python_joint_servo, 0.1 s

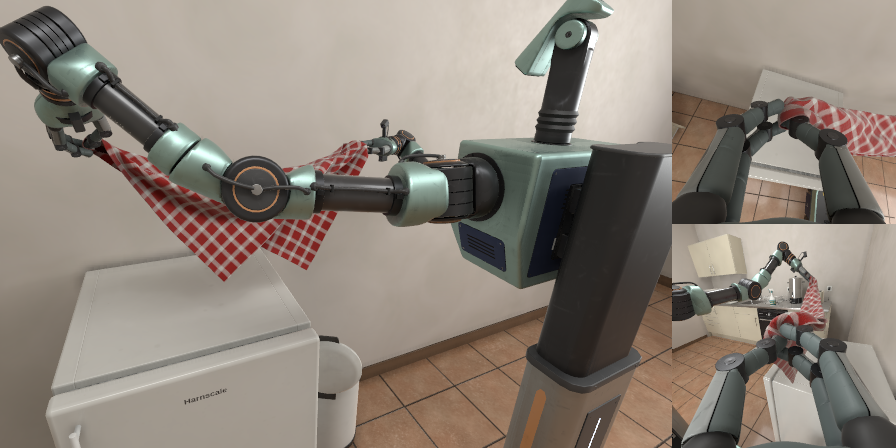R joints 58 -18 61 86 -103 30, 533 134 1249, -42 91 0, 91 42 0, 0, tips 0 -5 144, 12 4 147, -12 -7 143. L joints 76 79 46 63 -102 58, 409 797 1301, 75 1 -66, 16 -97 16, 0, tips 0 3 146, 12 -8 147, -12 -2 145. Torso joints 708. Camera -395 687 1419, 83 -43 -35, -44 -90 4
right.servo_j([1.010, -0.317, 1.061, 1.508, -1.791, 0.530])
right.gripper.move(0.000)
right.move_thumb(0.000, -0.005, 0.144)
right.move_index(0.012, 0.004, 0.147)
right.move_middle(-0.012, -0.007, 0.143)
left.servo_j([1.325, 1.381, 0.795, 1.095, -1.772, 1.016])
left.gripper.move(0.000)
left.move_thumb(0.000, 0.003, 0.146)
left.move_index(0.012, -0.008, 0.147)
left.move_middle(-0.012, -0.002, 0.145)
torso.move(0.708)

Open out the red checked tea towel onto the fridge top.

right.servo_j([1.053, -0.334, 1.028, 1.507, -1.779, 0.541])
right.move_thumb(0.000, 0.024, 0.124)
right.move_index(0.012, -0.024, 0.131)
right.move_middle(-0.012, -0.024, 0.131)
left.servo_j([1.388, 1.351, 0.708, 0.942, -1.722, 0.953])
left.move_thumb(0.000, -0.030, 0.122)
left.move_index(0.012, 0.021, 0.131)
left.move_middle(-0.012, 0.020, 0.132)
